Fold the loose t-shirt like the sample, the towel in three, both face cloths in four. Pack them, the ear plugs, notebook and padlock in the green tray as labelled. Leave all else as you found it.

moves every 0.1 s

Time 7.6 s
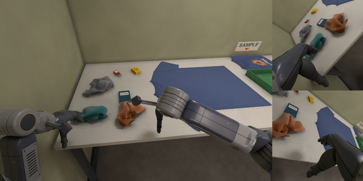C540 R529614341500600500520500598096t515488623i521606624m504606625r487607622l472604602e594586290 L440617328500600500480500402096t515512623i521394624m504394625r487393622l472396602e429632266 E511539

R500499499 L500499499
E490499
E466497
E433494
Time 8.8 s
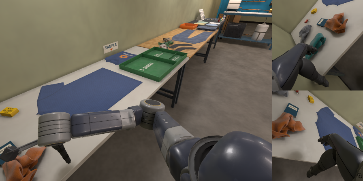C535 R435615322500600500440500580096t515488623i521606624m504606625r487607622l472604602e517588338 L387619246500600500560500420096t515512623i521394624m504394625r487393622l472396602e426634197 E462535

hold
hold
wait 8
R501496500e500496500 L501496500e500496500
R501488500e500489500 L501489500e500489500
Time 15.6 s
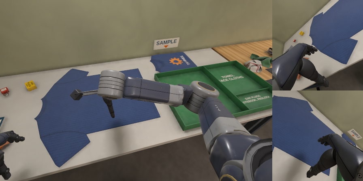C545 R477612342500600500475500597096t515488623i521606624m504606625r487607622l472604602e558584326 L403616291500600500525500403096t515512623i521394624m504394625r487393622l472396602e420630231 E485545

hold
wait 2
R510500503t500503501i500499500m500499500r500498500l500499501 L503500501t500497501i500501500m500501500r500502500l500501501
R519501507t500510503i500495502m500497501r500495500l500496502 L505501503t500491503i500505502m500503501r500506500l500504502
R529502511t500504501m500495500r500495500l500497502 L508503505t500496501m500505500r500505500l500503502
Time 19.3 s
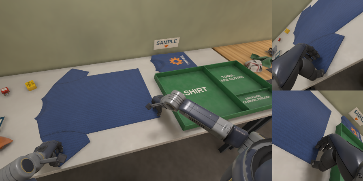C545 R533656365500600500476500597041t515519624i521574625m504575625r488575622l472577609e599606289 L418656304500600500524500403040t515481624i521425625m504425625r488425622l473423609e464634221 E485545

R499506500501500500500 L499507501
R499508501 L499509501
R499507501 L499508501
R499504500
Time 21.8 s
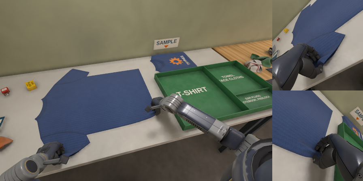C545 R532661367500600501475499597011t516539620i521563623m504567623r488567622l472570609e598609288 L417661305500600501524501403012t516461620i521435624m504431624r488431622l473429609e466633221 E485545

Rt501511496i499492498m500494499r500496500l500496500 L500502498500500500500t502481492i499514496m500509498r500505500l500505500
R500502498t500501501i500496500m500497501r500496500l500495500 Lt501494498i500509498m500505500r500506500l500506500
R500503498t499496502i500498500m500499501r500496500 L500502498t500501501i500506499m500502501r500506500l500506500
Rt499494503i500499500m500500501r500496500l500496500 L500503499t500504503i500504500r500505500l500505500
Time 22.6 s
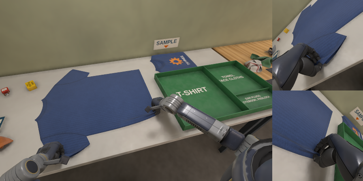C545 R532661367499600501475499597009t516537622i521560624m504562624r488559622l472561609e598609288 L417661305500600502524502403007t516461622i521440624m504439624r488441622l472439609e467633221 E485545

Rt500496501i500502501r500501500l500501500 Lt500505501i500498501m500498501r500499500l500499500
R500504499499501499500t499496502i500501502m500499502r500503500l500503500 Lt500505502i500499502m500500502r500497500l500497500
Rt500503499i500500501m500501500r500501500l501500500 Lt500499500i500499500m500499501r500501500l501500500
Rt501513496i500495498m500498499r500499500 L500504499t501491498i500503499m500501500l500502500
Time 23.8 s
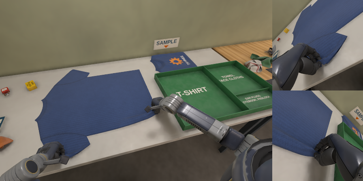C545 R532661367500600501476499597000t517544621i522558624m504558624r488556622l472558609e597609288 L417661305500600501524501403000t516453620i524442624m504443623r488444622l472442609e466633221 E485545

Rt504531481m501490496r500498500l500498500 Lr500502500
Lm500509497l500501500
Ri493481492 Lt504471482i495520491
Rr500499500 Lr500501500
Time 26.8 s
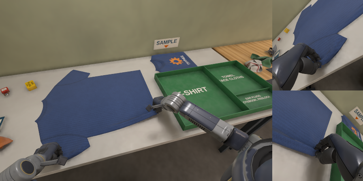C545 R533657363501600499476501597000t514551620i522559626m503558625r488551622l472554609e599608287 L418657302500600499524499403000t514453621i520442625m504443625r488447622l473445609e469633222 E485545

R503499488 L502500488
R504499484 L503500484
R504499482 L504499482e522491500
R504499482 L505499482
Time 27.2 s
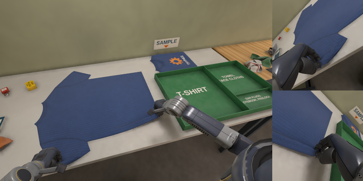C545 R535657358501600499476501597000t514551620i522559626m503558625r488551622l472554609e601609281 L420657296500600499524499403000t514453621i520442625m504443625r488447622l473445609e477630222 E485545

R504500482e507500486 L504500482
R504500482e507500486 L504500482
R504499482500500500500e506501485 L504500481
R504499482e505501484 L504500482
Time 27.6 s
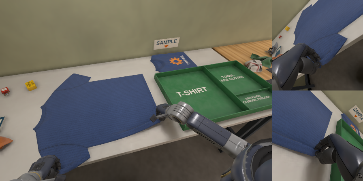C545 R537657350500600500476501597000t514551620i522559626m503558625r488551622l472554609e604609274 L422657288500600499524500403000t514453621i520442625m504443625r488447622l473445609e486625221 E485545

R504499482e505500484 L504500482
R504500482500500500500e505499484 L504500482
R503500482e506499484 L503500482e516489503
R503499482e506498484 L503500482e516489505
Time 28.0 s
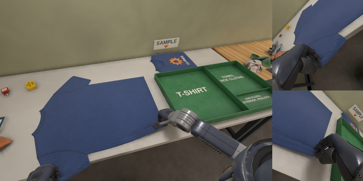C545 R538657343500600500476500597000t514551620i522559626m503558625r488551622l472554609e606610267 L423657281500600499524500403000t514453621i520442625m504443625r488447622l473445609e493621221 E485545

R503499484500500500500e505498486 L503500484e513491503
R503500488e504498490 L503500488
R501500492 L502500492
R500499496 L500500496
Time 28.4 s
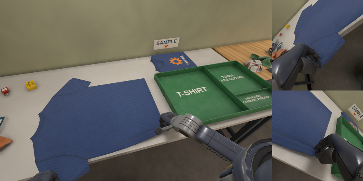C545 R540657338500600500476500597000t514551620i522559626m503558625r488551622l472554609e607609262 L425657276500600499524499403000t514453621i520442625m504443625r488447622l473445609e497617221 E485545

hold
hold
hold
hold
R499497499 L499494500
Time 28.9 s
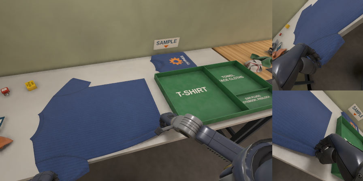C545 R540657337500600500476500597000t514551620i522559626m503558625r488551622l472554609e607609262 L425657276500600499524499403000t514453621i520442625m504443625r488447622l473445609e497617221 E485545

R499495500499500500500 L499487501500500499500
R500493500 L498481502499500499500
R500491501498500499500 L498477504498500499500
R499491501498500499500 L498475506
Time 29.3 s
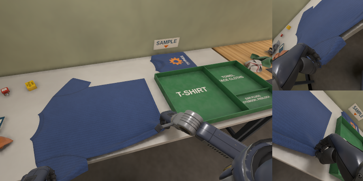C545 R540654338501600497476503597000t514551620i522559626m503558625r488551622l472554609e608608265 L424648277501600497524497403000t514453621i520442625m504443625r488447622l473445609e492621221 E485545

R499491501498500499500 L497476507498500499500
R499491501498500499500 L497477509498500499500
R498491502498500500500 L496477512498500499500
R499492503498500500500 L495478514
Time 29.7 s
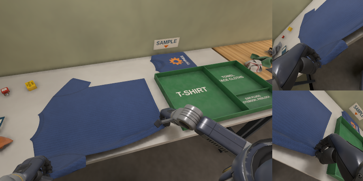C545 R539650339501600494476506597000t514551620i522559626m503558625r488551622l472554609e608607269 L423637282502600494524494403000t514453621i520442625m504443625r488447622l473445609e476631222 E485545

R499493503498500499500 L495480516498500499500
R499493503498500499500 L495482517498500499500
R498493504498500499500 L495483518498500499500
R498494504498500500500 L495484519498500499500
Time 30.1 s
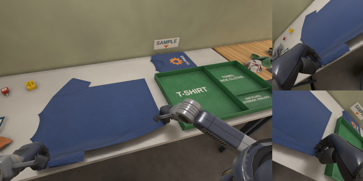C545 R539647341502600491476509597000t514551620i522559626m503558625r488551622l472554609e607606274 L421630290502600491524490403000t514453621i520442625m504443625r488447622l473445609e446636225 E485545

R499495504498500500500 L495486520498500499500e435491513
R499495505498499499500 L494487521499500499500
R499495505498500499500 L494488522499500499500
R499496505 L495489523499500499500
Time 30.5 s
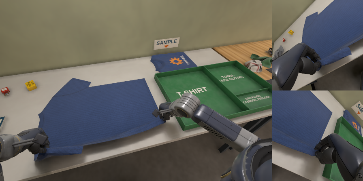C545 R539646343503599488476513596000t514551620i522559626m503558625r488551622l472554609e607604278 L419624300503599488524487404000t514453621i520442625m504443625r488447622l473445609e422631232 E485545

R498497504498500500500 L494491524499500499500
R499497505 L494493524499500500500
R498497505498500500500 L494494524498500500500
R499497505498500499500 L494494524
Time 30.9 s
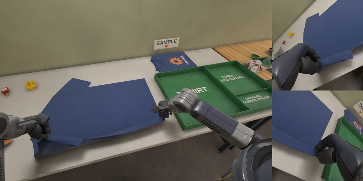C545 R538645346504599485476516596000t514551620i522559626m503558625r488551622l472554609e606603282 L416621311504599484524484404000t514453621i520442625m504443625r488447622l473445609e411625242 E485545

R499498505498500499500 L494496524499500499500
R498499505 L494499524499500499500
R498500505498500500500 L494500525499500500500e489487516
R499500505 L494501524498500500500
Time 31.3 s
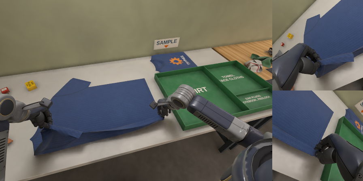C545 R537644348504598482476519595000t514551620i522559626m503558625r488551622l472554609e605602286 L414621323505598482524481405000t514453621i520442625m504443625r488447622l473445609e406619250 E485545

R499500505498500499500 L494503524
R499501505 L494504524499500499500
R499502505498499500500 L494504524499500499500
R499502505498500500500 L495506523499500500500
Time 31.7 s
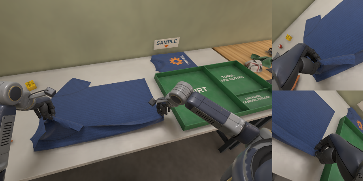C545 R537645351505598479476522595000t514551620i522559626m503558625r488551622l472554609e603601289 L411623333506598479523478405000t514453621i520442625m504443625r488447622l473445609e404614257 E485545

R498502505498500499500 L495508523499500500500
R498503505 L494510523498500500500
R499504505498500500500e497496508 L494512522
R499504504498500500500 L495513520499499500500
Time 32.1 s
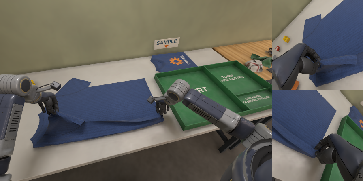C545 R536647353506597476477525594000t514551620i522559626m503558625r488551622l472554609e602600292 L409628344506597476523475406000t514453621i520442625m504443625r488447622l473445609e405610263 E485545

R499504503498500499500 L496514519499500500500
R499505503 L496516518498500499500
R499506504498500500500 L496518517
R499507503498500500500 L496520516499500500500
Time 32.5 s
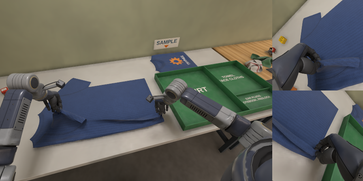C545 R536650355506596473477528593000t514551620i522559626m503558625r488551622l472554609e600600294 L407636352508596473523472407000t514453621i520442625m504443625r488447622l473445609e406608268 E485545

R499506502498500499500 L497521514498500500500
R500507502498500499500 L497521511498500500500
R500507502498500499500 L498522508499500500500
R500508501498500499500 L498524506499500499500
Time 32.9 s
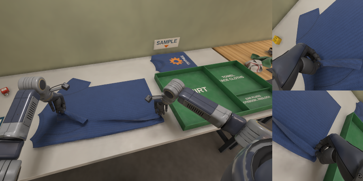C545 R536653356508595469477532592000t514551620i522559626m503558625r488551622l472554609e598600296 L406646357508595469523468408000t514453621i520442625m504443625r488447622l473445609e408606272 E485545

R500508500498500500500 L499524505498500499500e503497505
R500506500498500500500 L499519503
R499504500 L499514501499500500500
L500508499
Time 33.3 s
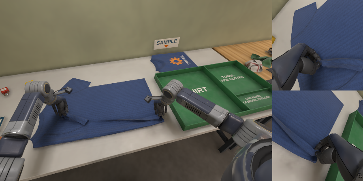C545 R536656356508594467477534591000t514551620i522559626m503558625r488551622l472554609e597601297 L406654358509594467522466409000t514453621i520442625m504443625r488447622l473445609e410606274 E485545

hold
hold
L500499499
R500500499
R500500499499500500500
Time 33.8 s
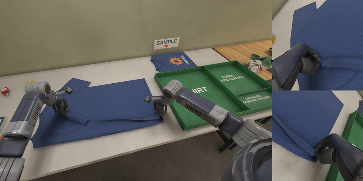C545 R535656356508594467477534591000t514551620i522559626m503558625r488551622l472554609e597601297 L406654358509594467522466409000t514453621i520442625m504443625r488447622l473445609e410606274 E485545

R500500499498500499500 L501500498499500500500
R500501499497500499500 L501502496497500500500
R501502500495500499500 L501503495495500499500
R501502500494500498500 L501504495494500499500
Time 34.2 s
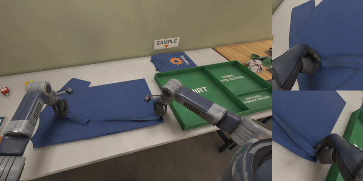C545 R536656356509592463478539590000t514551620i522559626m503558625r488551622l472554609e596600299 L406655357509592463522462410000t514453621i520442625m504443625r488447622l473445609e410605275 E485545

R500502500494500498500 L502504495494500499500
R500502500495500499500 L502503495495500499500
R500501499496500499500l500499500 L501502495496500499500
R500500499497500499500 L500502496
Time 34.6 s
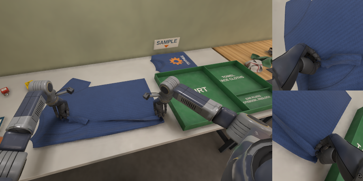C545 R536657356511589455479546586000t514551620i522559626m503558625r488551622l472554609e593599302 L407657355511589456522454414000t514452621i520442625m504443625r488447622l473445609e411603277 E485545

R500500499 L500500498499500500500
hold
hold
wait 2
R500499499
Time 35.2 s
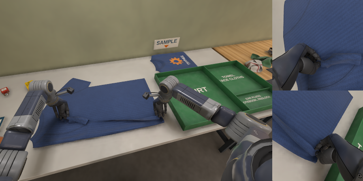C545 R536657356511588454479547586000t514551620i522559626m503558625r488551622l472553609e593599303 L407657355511589455522454414000t514452621i520442625m504443625r488447622l473445609e411603278 E485545

R500498499t505520488i498480491m502490495r500502500l500502500 L500499498t506476487i500519492m501509496r500499500l499499500
Rt503502498i499490496m502496498r500506500l500506500 L500498498t503494497i500509497m500503498r500495500l499495500
R500498499t501486504i499499499m501501500r500508500l500507500 Lt501511503i499499500m500498500r500492500l500494500
R500498499t501479504i498504499m501505500r500509500l500509500 L500498499t500518503i498494500m500494500r500491500l500492500
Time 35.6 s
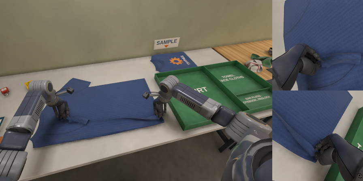C545 R536657356512588454479547586001t515543622i522559625m504559625r488558622l472559609e593599303 L407657355511589455522454414001t515458622i521442625m504442625r488441622l472440609e411603277 E485545

R500498499t501481504i498502499m500504500r500505500l500505500 L500498499t501517504i499496500m500495501r500496500
R500498499t500484502i500508500m500507500r500507500l500508500 L501498499500500499500t500514502i500493501m500493501r500493500l500492500
R500497499t500495501i500504500m500504500l500505500 L501497499t500505500i500496500m500496500r500496500l500495500
Rt500495500i500507500m500506500r500507500l500507500 Lt500505500i500494500m500494500r500493500l500493500
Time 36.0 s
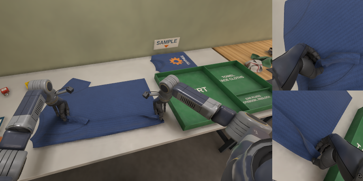C545 R536656356511588454479547586025t515526625i521566625m504566625r488566622l472568609e593599303 L407656355511588455521453414024t515473624i521435625m504434625r488434622l472432609e411603278 E485545

R500498500t500498500 L500498499
hold
hold
hold
R500496501t500499500i500501500m500501500r500501500l500502500e500495504 L499496501t500501500i500498500m500498500r500499500l500499500
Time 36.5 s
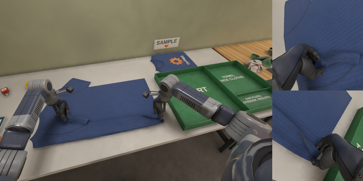C545 R536656356511588454479547586030t515524625i521570625m504569625r488570622l472571609e593598303 L407656355511588455521453414030t515476625i521431625m504431626r488430622l472428609e411603278 E485545

R499492503t500496500i500503500m500504500r500504500l500504500 L498492504499500500500t500503500i500497500m500497500r500497500l500497500
R498488507 L498489507i500497500m500497500r500497500
R497486509t500496500i500503500m500504500r500504500l501503500 L498486509t500503500i500497500m500497500r500497500l501497500
R497484510501500501500l501502500 L498485509501500501500t500503500i500497500m500497500r500497500l501497500
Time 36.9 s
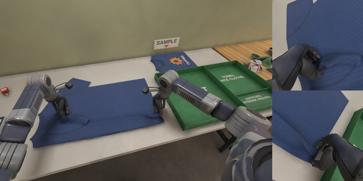C545 R535651360512588454479547586038t515521625i521573625m504573625r488574622l472575609e592595306 L406651358512588454521452415036t515478625i521428625m504427626r488427622l472425609e412598282 E485545

R497484510502500501500 L498484508502500501500i500498500r500498500l500498500
R497484510504500501500l500501500 L498484508503500501500
R497484510505500501500 L498484507504500501500
R497484510505500501500 L497485507505500501500
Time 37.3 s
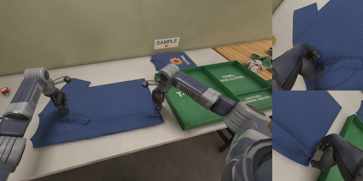C545 R534645365510590459478543588040t515519625i521574625m504574625r488575622l473577609e591593308 L405645362510590457522456413040t515480625i521426625m504425626r488425622l472423609e412594284 E485545

R497484510504500501500 L497485507505500501500
R497485510504500501500e498491506 L498485506505500501500
R497486510504500501500e499491505 L499485505504500501500
R498488508504500501500 L499488503503500501500
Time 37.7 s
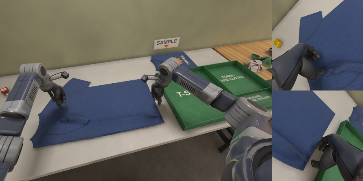C545 R532638370509593464478537590040t515519625i521574625m504574625r488575622l473577609e591589310 L404639366509593464522463410040t515481625i521426625m504425626r488425622l472423609e411593284 E485545

R498492506503500501500 L499491502503500501500
R499495503
hold
hold
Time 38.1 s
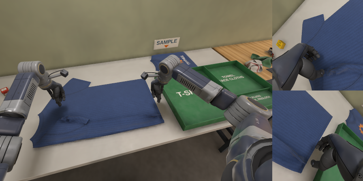C545 R532636372508594467477534591040t515519625i521574625m504574625r488575622l473577609e591588311 L404636367508594466523465409040t515481625i521426625m504425626r488425622l472423609e410593284 E485545

hold
hold
hold
L501499498
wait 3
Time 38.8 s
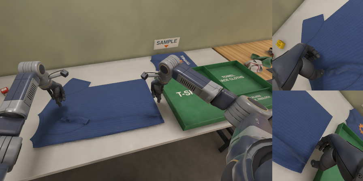C545 R532636372508594467477534591040t515519625i521574625m504574625r488575622l473577609e591588311 L404636367508594466523465409040t515481625i521426625m504425626r488425622l472423609e410593283 E485545

B502500500
B508499500
B516499500
B525500500
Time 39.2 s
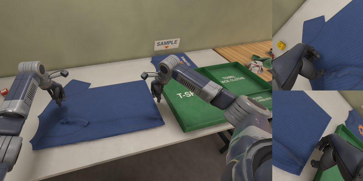C545 R532636373508594467477534591040t515519625i521574625m504574625r488575622l473577609e591589311 L404636368508594467523466409040t515481625i521426625m504425626r488425622l472423609e410593284 E485545

B533500499
B539500499
B544500499
B547500499
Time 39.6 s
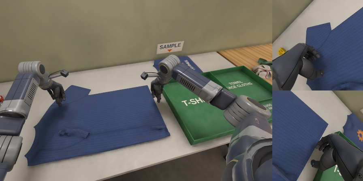C545 R532636372508594467477534591040t515519625i521574625m504574625r488575622l473577609e591588309 L404636367508594466523465409040t515481625i521426625m504425626r488425622l472423609e411593281 E485545

B550499499
B551499499
B550499499
B547500499
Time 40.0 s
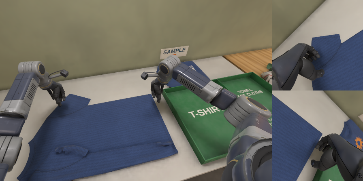C545 R532637372508594467477534591040t515519625i521574625m504574625r488575622l473577609e591588308 L404637367508594466523465409040t515481625i521426625m504425626r488425622l472423609e411593280 E485545

B544500499
B539500499
B532500500
B525500500
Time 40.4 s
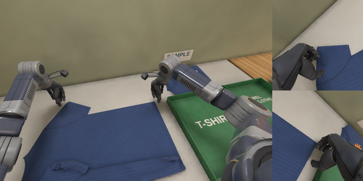C545 R532636371508594467477534591040t515519625i521574625m504574625r488575622l473577609e592588308 L404637366508594466523465409040t515481625i521426625m504425626r488425622l472423609e411593281 E485545

B517500499
B509500499
hold
hold
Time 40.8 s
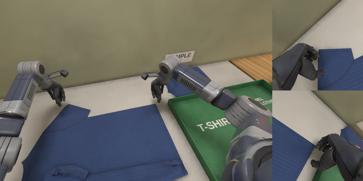C545 R532636371508594467477534591040t515519625i521574625m504574625r488575622l473577609e591588310 L404636366508594466523465409040t515481625i521426625m504425626r488425622l472423609e410593283 E485545

hold
hold
hold
hold
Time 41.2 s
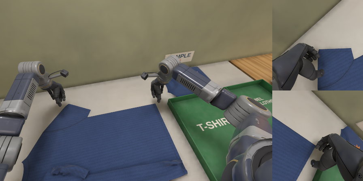C545 R532636372508594467477534591040t515519625i521574625m504574625r488575622l473577609e591588311 L404637367508594466523465409040t515481625i521426625m504425626r488425622l472423609e410593283 E485545

hold
hold
hold
hold
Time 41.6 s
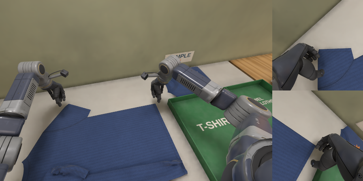C545 R532636372508594467477534591040t515519625i521574625m504574625r488575622l473577609e591588311 L404636367508594466523465409040t515481625i521426625m504425626r488425622l472423609e410593284 E485545

E509510
E529532
E550556
E558566
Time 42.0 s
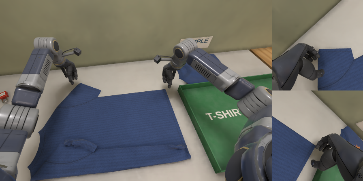C554 R551633369504594466490534593040t515519625i521574625m504574625r488575622l473577609e601586300 L423634381503594465510465407040t515481625i521426625m504425626r488425622l472423609e418590297 E493554

E547554
hold
hold
hold
